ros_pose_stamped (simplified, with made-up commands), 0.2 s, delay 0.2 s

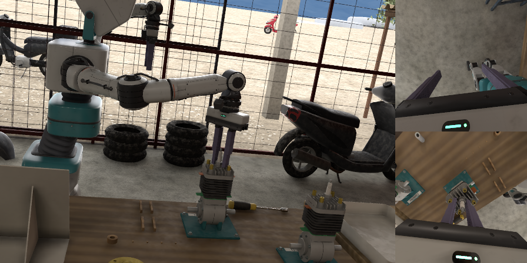R 522 -461 227, 0 0 -100, -69 72 0, 28. L 324 299 416, 0 0 -100, 0 -100 0, 128. Base. Camera 165 -1718 638, 20 95 -24, 97 -18 14
right_pose: {position: {x: 0.5221, y: -0.4608, z: 0.2273}, orientation: {x: 0.373, y: -0.928, z: 0.001, w: 0.001}}
right_gripper: {position: 0.0280}
left_pose: {position: {x: 0.3240, y: 0.2987, z: 0.4164}, orientation: {x: 1.000, y: 0.000, z: 0.000, w: 0.000}}
left_gripper: {position: 0.1280}
base: {forward: 0.0000, left: 0.0000, turn_left: 0.000}

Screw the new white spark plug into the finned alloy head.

right_pose: {position: {x: 0.5224, y: -0.4613, z: 0.2273}, orientation: {x: 0.726, y: -0.687, z: -0.002, w: 0.002}}
right_gripper: {position: 0.0278}
left_pose: {position: {x: 0.3237, y: 0.2990, z: 0.4164}, orientation: {x: 1.000, y: 0.000, z: 0.000, w: 0.000}}
base: {forward: -0.0001, left: 0.0000, turn_left: 0.000}
